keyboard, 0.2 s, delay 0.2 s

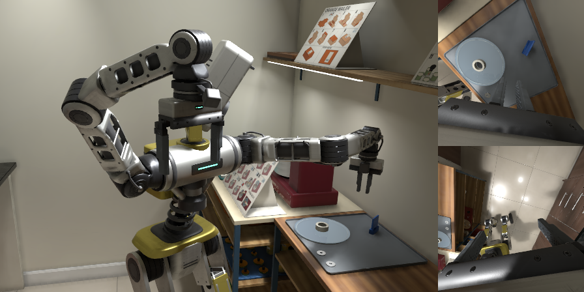R -49 232 707, 0 100 0, -76 0 -65, 110. L 551 547 1371, 0 100 0, 86 0 -51, 21. Base. Camera 749, 1 27 96, 100 -2 0

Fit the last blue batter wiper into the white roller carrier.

L> d23 f23 w12 e4
